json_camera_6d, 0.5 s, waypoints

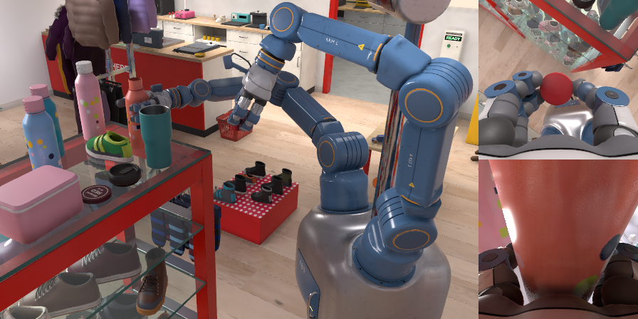R -304 -145 1251, -81 27 -53, 59 36 -72, 71, tips 0 -48 116, 15 46 117, -15 46 117. L 2 -98 975, -47 81 35, -9 -44 89, 34, tips 0 28 116, 15 -28 117, -14 -29 118. Camera 2033, 0 -89 -45
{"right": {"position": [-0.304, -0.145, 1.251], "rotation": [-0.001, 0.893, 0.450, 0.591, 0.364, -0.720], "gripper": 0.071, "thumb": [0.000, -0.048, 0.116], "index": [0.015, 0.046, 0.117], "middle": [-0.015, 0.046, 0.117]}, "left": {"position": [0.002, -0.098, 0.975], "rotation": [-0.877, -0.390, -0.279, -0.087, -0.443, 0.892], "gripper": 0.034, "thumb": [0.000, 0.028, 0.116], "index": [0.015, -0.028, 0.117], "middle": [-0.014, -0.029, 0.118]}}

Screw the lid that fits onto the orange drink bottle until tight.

{"right": {"position": [-0.304, -0.145, 1.250], "rotation": [-0.001, 0.893, 0.450, 0.591, 0.363, -0.720], "gripper": 0.054, "thumb": [0.000, -0.038, 0.116], "index": [0.015, 0.037, 0.117], "middle": [-0.015, 0.037, 0.117]}, "left": {"position": [0.001, -0.097, 0.975], "rotation": [-0.877, -0.390, -0.279, -0.087, -0.443, 0.892], "gripper": 0.019, "thumb": [0.000, 0.025, 0.115], "index": [0.015, -0.023, 0.116], "middle": [-0.013, -0.026, 0.117]}}
